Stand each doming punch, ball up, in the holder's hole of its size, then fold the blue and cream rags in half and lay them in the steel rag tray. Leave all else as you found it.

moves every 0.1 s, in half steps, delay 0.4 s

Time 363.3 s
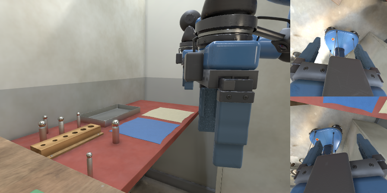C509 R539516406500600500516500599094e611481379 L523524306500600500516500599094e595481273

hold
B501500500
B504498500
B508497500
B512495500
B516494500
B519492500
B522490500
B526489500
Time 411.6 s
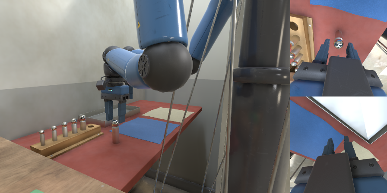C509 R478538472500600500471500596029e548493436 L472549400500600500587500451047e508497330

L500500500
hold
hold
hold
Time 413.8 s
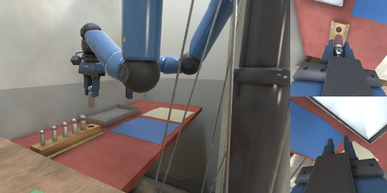C509 R478538472500600500471500596029e548493436 L444528418493599509587510451028e494501355

hold
hold
hold
L500506500
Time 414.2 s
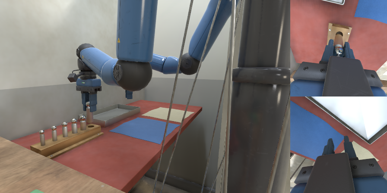C509 R478538472500600500471500596029e548493436 L442543420500600500587500451028e492501359

L503514499
L503516499
L500514500
L500520500
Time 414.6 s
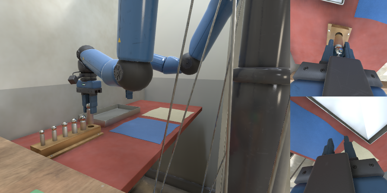C509 R478538472500600500471500596029e548493436 L442544420500600500587500451028e492501359

L500524500
L500524500
L501520498
L501512498
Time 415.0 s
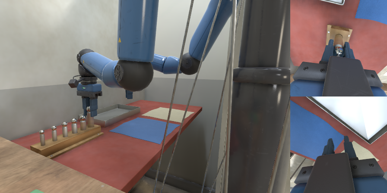C509 R478538472500600500471500596029e548493436 L442548420500600500587500451028e492501358

hold
hold
R507502497500494500513 L500500500500500500515
R515506495500486500500 L500496500
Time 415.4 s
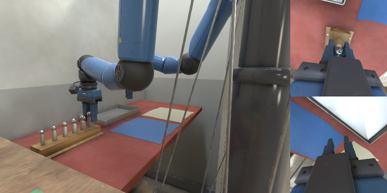C509 R478538472500600500471500596029e548493436 L442554420500600500587500451028e492501358

R528510494500476500500 L500480500
R538514493500468500500 L502458501
R543516489500464500500 L504430500
R543516489500462500500 L515414498500500500503
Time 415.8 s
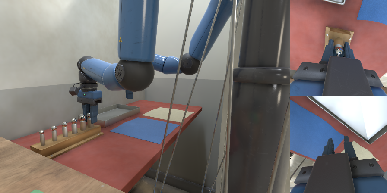C509 R479539472500600500470500595029e549493436 L442554420500600500587500451028e493501358

R543516489500462500500 L549432498502500501500
R544516490500464500500 L584464495502500501500
R551520487500464500500 L601494491
R562524485500466500500 L605516491497500498500
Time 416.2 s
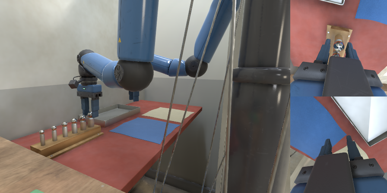C509 R486542470500600500449500586042e555496433 L443546420500600500587500451043e492501358

R576530482500470500500 L601536494
R586534481500472500500 L594552494
R573528483500478500500 L590560493
R548518488500486500500 L585558493
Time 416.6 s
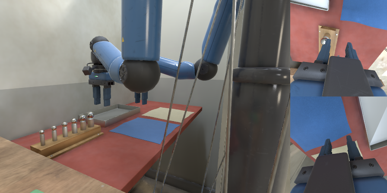C509 R496546468500600500427500568042e565499429 L458536419499600501587502451042e497501352

R523508493 L565546494
L543532496
L522518500
hold
